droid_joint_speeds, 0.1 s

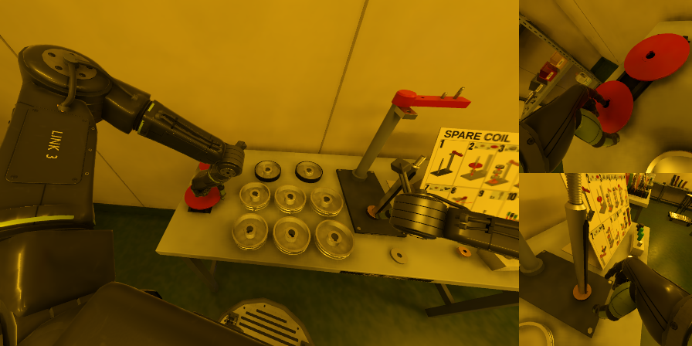R joints 94 53 -106 130 46 -103 159, 452 -258 87, 42 12 -90, 29 -96 1, 38, tips 15 10 124, 15 84 126, 6 43 74, -10 40 66, -22 39 60. L joints -61 145 38 117 84 -85 161, 407 294 36, 0 1 -100, -5 -100 -1, 43, tips 15 -7 125, 15 -87 125, 6 -43 74, -10 -40 66, -22 -39 60. Torso joints 287. Base. Head 17 45. Camera 99 24 518, 67 21 -71, 30 -95 0

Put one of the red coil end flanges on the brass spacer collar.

[0.00, 0.00, 0.00, 0.00, 0.00, 0.00, 0.00, 0.60, 0.000, 0.000, 0.000, 0.000, 0.000, 0.000, 0.000, 0.000, 0.000, 0.000, 0.000, 0.000, 0.000, 0.000, 0.000, -0.09, 0.02, -0.04, -0.04, -0.08, 0.07, 0.05, 0.55, 0.000, 0.000, 0.000, 0.000, 0.000, 0.000, 0.000, 0.000, 0.000, 0.000, 0.000, 0.000, 0.000, 0.000, 0.000, 0.000, 0.000, 0.000, 0.00, 0.00, 0.00]
